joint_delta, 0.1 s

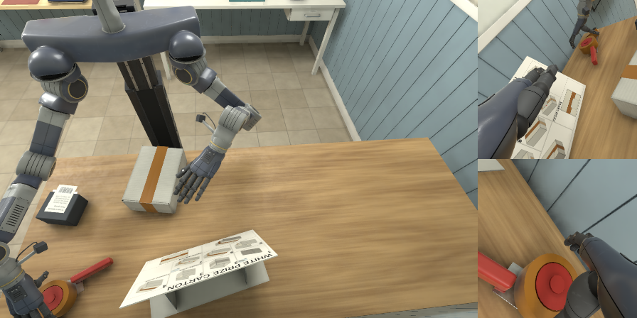R joints 39 58 -41 44 54 -61 -34, 664 -378 862, 0 0 -100, 96 30 0, 96, tips 15 -32 111, 21 125 111, 4 125 113, -12 125 109, -30 121 89. L joints 55 53 -51 109 75 -85 -18, 470 160 1052, 14 -17 -98, -60 77 -22, 27, tips 55 -104 74, 27 -143 97, 5 -150 106, -18 -145 98, -40 -124 84. Torso joints 592. Base. Camera 842 169 1745, -51 17 -84, 26 96 3

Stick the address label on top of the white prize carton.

R507511503527495470520500t499499500i500500501m500500500r500500500l500500500 Lt500500500i500501501m500497496r500500500l500500500 B500500500
